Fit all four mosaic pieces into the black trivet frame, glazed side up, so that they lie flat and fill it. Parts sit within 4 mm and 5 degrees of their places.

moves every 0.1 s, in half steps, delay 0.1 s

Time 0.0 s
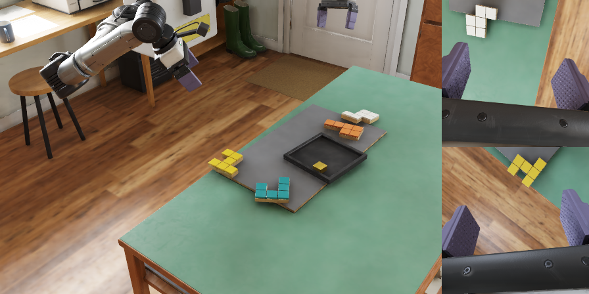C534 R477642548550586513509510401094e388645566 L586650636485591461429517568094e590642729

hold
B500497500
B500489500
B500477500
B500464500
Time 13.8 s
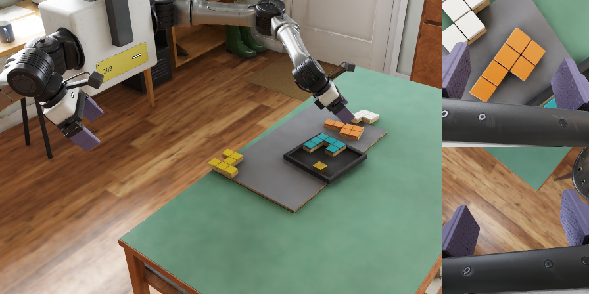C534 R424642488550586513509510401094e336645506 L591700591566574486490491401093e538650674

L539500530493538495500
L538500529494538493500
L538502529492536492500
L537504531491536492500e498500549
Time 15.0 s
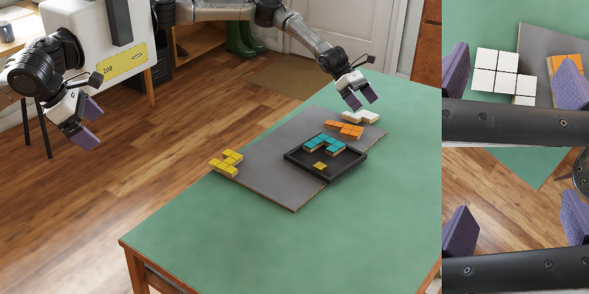C534 R424642488550586513509510401094e336645506 L610704606550557435430483430093e537653696

hold
hold
L498516499
L497532501
L497538501
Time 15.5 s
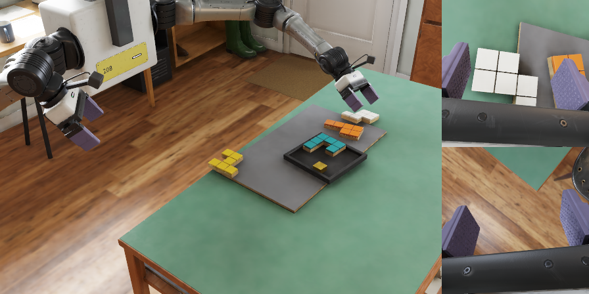C534 R424642488550586513509510401094e336645506 L610705606550557435430483430093e537653696

L498532499e499506491
L500520500
L502506501
hold
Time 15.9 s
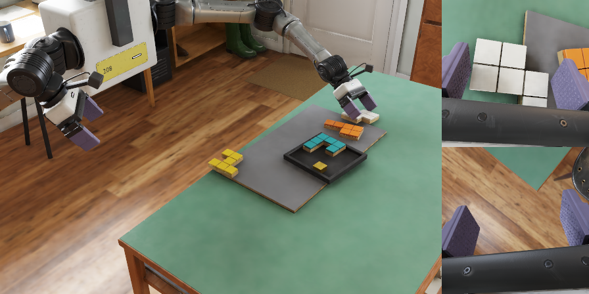C534 R424642488550586513509510401094e336645506 L609711606550557435430483430093e537655694

L500502500500500500460
L500502500500500500460
L500500500500500500460
L500500500500500500460
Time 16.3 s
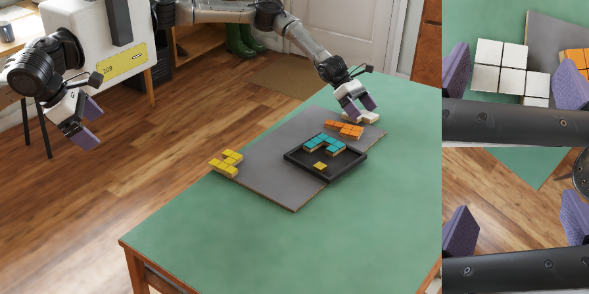C534 R424642488550586513509510401094e336645506 L610712606551557435430483430089e537656694

L500500500500500500490
L500500500500500500490
L500500500500500500490
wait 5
L494478489
L487458475503502499500
L475446448503502497500
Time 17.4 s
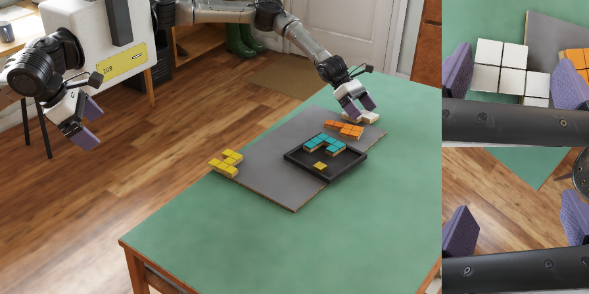C534 R424642488550586513509510401094e336645506 L609710605550557435430483430088e537655694

L463450423504502495500
L453460406505504493500
L450468403505504493500
L450478404507504494500e502494434
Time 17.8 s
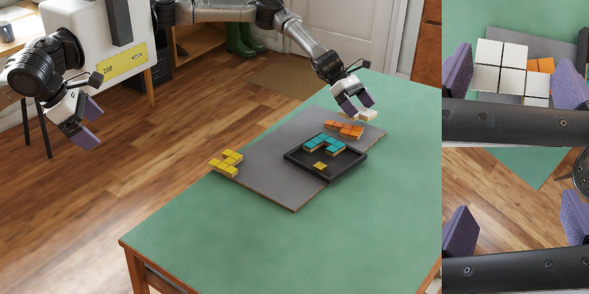C534 R424642488550586513509510401094e336645506 L602700591551558436428488431088e538652688

L450484403507504494500e499492426
L451490401505504493500e495498421
L449496402505504493500
L449506402505504493500
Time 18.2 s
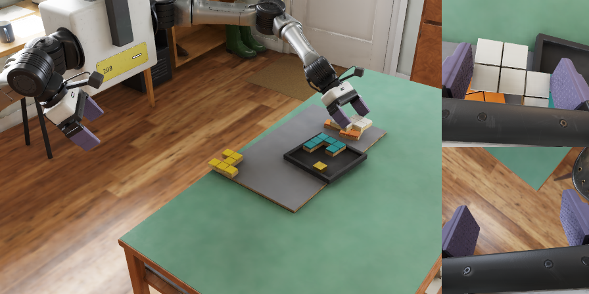C534 R424642488550586513509510401094e336645506 L592697570552558437426494433088e538652673

L453514408504504495500
L463522430504504495500
L476528455
L489520480
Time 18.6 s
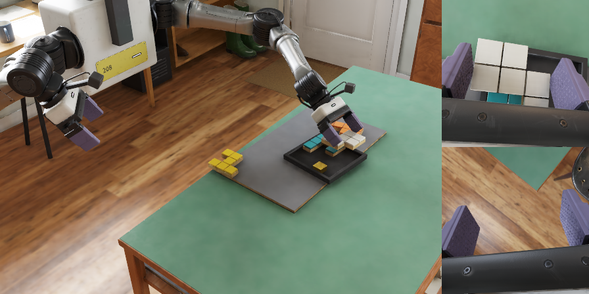C534 R424642488550586513509510401094e335644506 L582699552552559438424499435088e535655657

L496506494
hold
hold
L500504500e502494496
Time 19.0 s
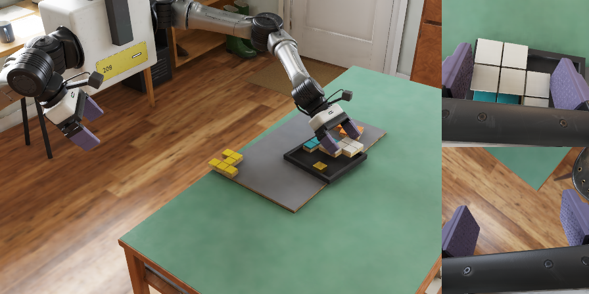C534 R424642488550586513509510401094e335644506 L581702549552559438424500435088e533657654

L498508499500502500500
L499510497
L500512500
L500518500
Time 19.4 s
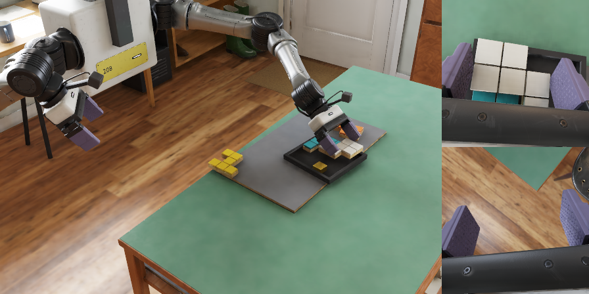C534 R424642488550586513509510401094e336645506 L580703549552559438423500436088e533656653

L500518500
L500520500
L500518500
L500512500
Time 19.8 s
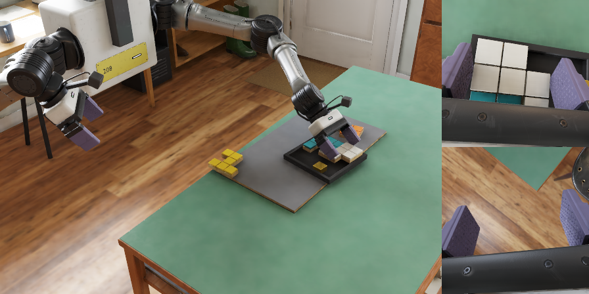C534 R424642488550586513509510401094e336645506 L580707549552559438423500436088e533659653

hold
hold
L500500500500500500510
hold
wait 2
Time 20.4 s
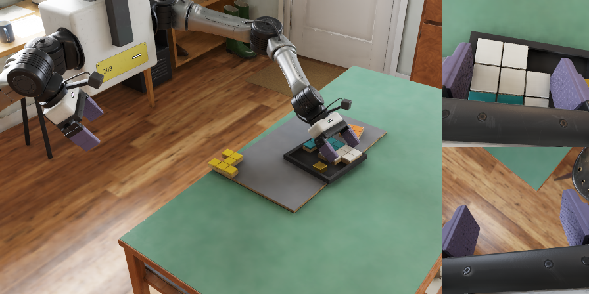C534 R424642488550586513509510401094e336645506 L580709549552558438423500436088e533660653

hold
hold
L500492500
L500478500
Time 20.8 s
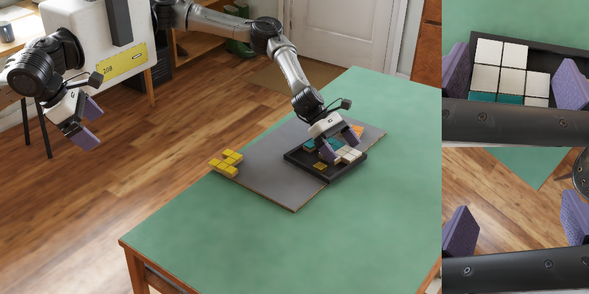C534 R424642488550586513509510401094e336645506 L580709549552558438423500436094e533660653

L503466508502498501500
L508464521504494502500
L516468544505488504483
L524474567508482508500e516472544
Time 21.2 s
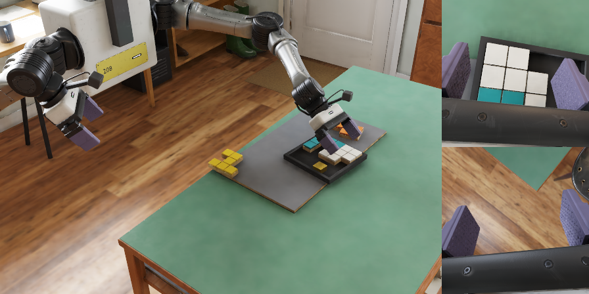C534 R424642488550586513509510401094e336645506 L581702552553560440425500434094e534656655

L530484587509476510500e516472553
L532492592510474511500
L531502594510474511500
L530510591508474512500
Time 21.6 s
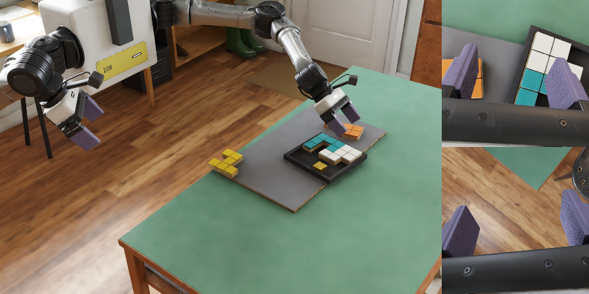C534 R424642488550586513509510401094e335644506 L588699569558567454437500422077e537651666

L527516579507478509500
L519524556506484507500
L511520531504490506500
L503512512501496503500
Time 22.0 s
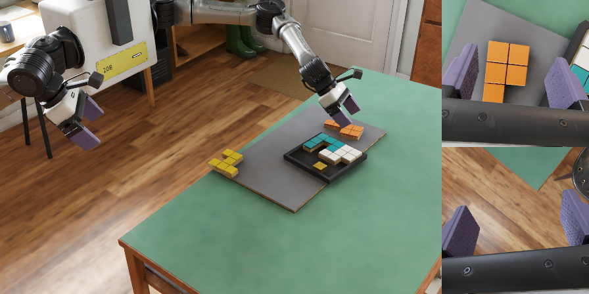C534 R424642488550586513509510401094e335644506 L592703584559573465449500414077e538651675

hold
hold
hold
L498520499
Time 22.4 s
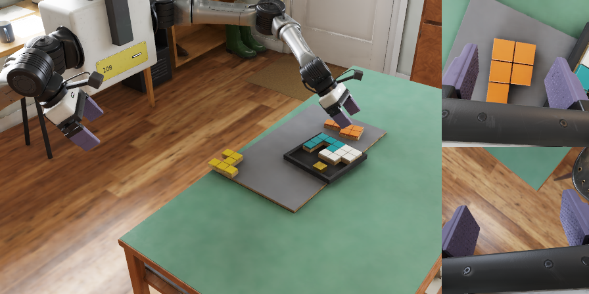C534 R424642488550586513509510401094e335644506 L593704585559573466450500413077e538652676

L498538499e499512491
L497542501
L500528500
L502514501
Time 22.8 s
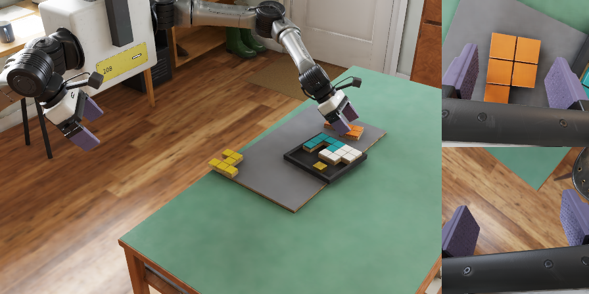C534 R424642488550586513509510401094e336645506 L592710585559573466450500414077e538654675

L500506500
hold
L499500502500500500460
L500500500500500500460
L500502500500500500460
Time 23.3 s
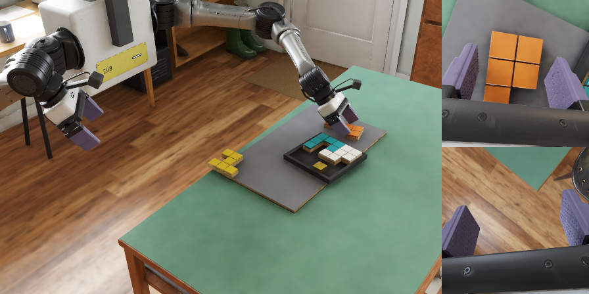C534 R424642488550586513509510401094e336645506 L592711585559573466450500414077e538655675

L500502500500500500460
L500500500500500500460
L500500500500500500490
L500500500500500500490
